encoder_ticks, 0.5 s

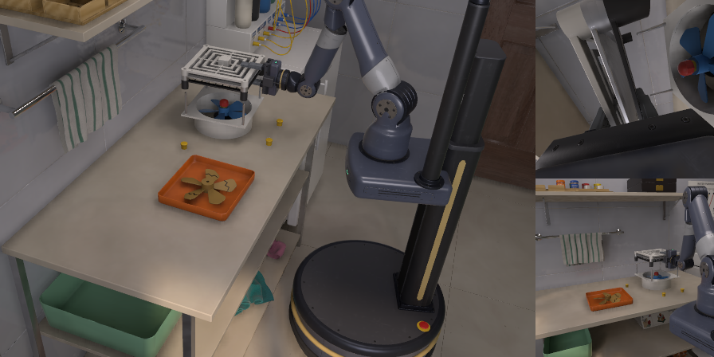R joints 30 43 120 -18 -74 96, 538 -195 219, 98 -21 2, 2 0 -100, 42. Torso joints 501. Base. Camera 402 1614 1087, 1 -81 -58, -100 -6 7
2386,2532,3409,1839,1206,3138,42,501,0,0,2048

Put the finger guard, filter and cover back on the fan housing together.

2387,2589,3401,1842,1151,3122,38,502,0,0,2048
